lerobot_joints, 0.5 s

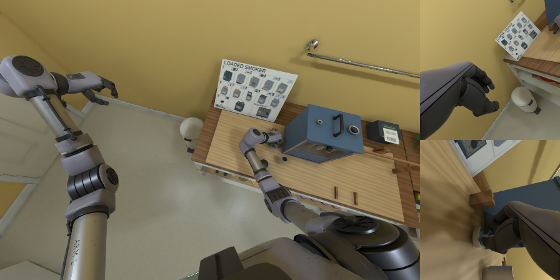R joints 5 7 70 -53 -92 64, 345 -484 45, -53 -39 -75, 35 -91 22, 0, tips 14 33 124, 21 53 125, 5 44 66, -12 42 59, -27 39 53. L joints 59 9 69 43 -102 -46, 681 240 378, 6 -8 -100, -53 84 -10, 28, tips 15 -25 125, 22 -69 126, 5 -68 125, -11 -41 66, -27 -38 59. Torso joints 611. Base. Camera 212 -18 838, 34 -12 -93, -33 -94 0
{"right_j1.pos": 4.6, "right_j2.pos": 7.3, "right_j3.pos": 70.2, "right_j4.pos": -52.5, "right_j5.pos": -92.5, "right_j6.pos": 64.2, "right_grip.pos": 0, "right_thumb_x.pos": 13.9, "right_thumb_y.pos": 33.3, "right_thumb_z.pos": 123.9, "right_index_x.pos": 20.9, "right_index_y.pos": 53.1, "right_index_z.pos": 125.2, "right_middle_x.pos": 5.0, "right_middle_y.pos": 43.8, "right_middle_z.pos": 66.4, "right_ring_x.pos": -11.6, "right_ring_y.pos": 41.8, "right_ring_z.pos": 58.6, "right_little_x.pos": -27.5, "right_little_y.pos": 39.2, "right_little_z.pos": 53.4, "left_j1.pos": 59.2, "left_j2.pos": 9.1, "left_j3.pos": 68.8, "left_j4.pos": 43.2, "left_j5.pos": -101.6, "left_j6.pos": -45.7, "left_grip.pos": 29, "left_thumb_x.pos": 15.3, "left_thumb_y.pos": -25.0, "left_thumb_z.pos": 124.6, "left_index_x.pos": 22.4, "left_index_y.pos": -68.5, "left_index_z.pos": 125.7, "left_middle_x.pos": 5.0, "left_middle_y.pos": -68.2, "left_middle_z.pos": 124.7, "left_ring_x.pos": -11.4, "left_ring_y.pos": -40.6, "left_ring_z.pos": 65.6, "left_little_x.pos": -27.1, "left_little_y.pos": -37.7, "left_little_z.pos": 59.4, "t1.pos": 611.2, "forward.pos": 0.0, "left.pos": 0.0, "turn_left.pos": 0.0}

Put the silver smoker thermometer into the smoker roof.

{"right_j1.pos": 2.9, "right_j2.pos": 2.0, "right_j3.pos": 80.6, "right_j4.pos": -48.6, "right_j5.pos": -89.6, "right_j6.pos": 69.1, "right_grip.pos": 0, "right_thumb_x.pos": 15.6, "right_thumb_y.pos": 37.4, "right_thumb_z.pos": 123.5, "right_index_x.pos": 20.9, "right_index_y.pos": 49.3, "right_index_z.pos": 123.9, "right_middle_x.pos": 5.0, "right_middle_y.pos": 43.6, "right_middle_z.pos": 67.5, "right_ring_x.pos": -11.6, "right_ring_y.pos": 41.8, "right_ring_z.pos": 59.5, "right_little_x.pos": -27.5, "right_little_y.pos": 39.1, "right_little_z.pos": 53.5, "left_j1.pos": 59.1, "left_j2.pos": 9.0, "left_j3.pos": 68.8, "left_j4.pos": 43.2, "left_j5.pos": -101.6, "left_j6.pos": -45.7, "left_grip.pos": 29, "left_thumb_x.pos": 15.4, "left_thumb_y.pos": -25.1, "left_thumb_z.pos": 124.6, "left_index_x.pos": 22.1, "left_index_y.pos": -68.5, "left_index_z.pos": 125.7, "left_middle_x.pos": 5.0, "left_middle_y.pos": -68.2, "left_middle_z.pos": 124.7, "left_ring_x.pos": -11.6, "left_ring_y.pos": -40.6, "left_ring_z.pos": 65.1, "left_little_x.pos": -27.3, "left_little_y.pos": -37.8, "left_little_z.pos": 59.2, "t1.pos": 611.2, "forward.pos": 0.0, "left.pos": -0.3, "turn_left.pos": 0.0}
